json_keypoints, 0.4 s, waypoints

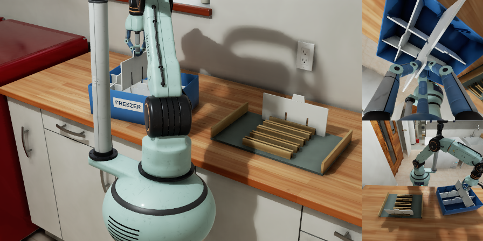R 368 444 239, -6 2 -100, 19 -98 -3, 1, tips 0 -11 147, 5 4 146, -6 4 146. Base. Camera -988 -792 882, 71 54 -46, 60 -80 -2
{"arm": {"points": [374.4, 441.7, 358.8, 365.8, 454.4, 239.4, 369.8, 434.1, 238.7], "thumb": [0.0, -10.9, 146.9], "index": [5.3, 4.4, 146.1], "middle": [-5.6, 4.4, 146.1]}, "base": [0.0, 0.0, 0.000]}

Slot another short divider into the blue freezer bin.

{"arm": {"points": [355.8, 438.7, 299.3, 354.4, 457.0, 179.9, 360.1, 429.2, 178.9], "thumb": [0.0, 6.9, 136.4], "index": [-13.1, -8.0, 131.8], "middle": [12.4, -7.5, 132.1]}}
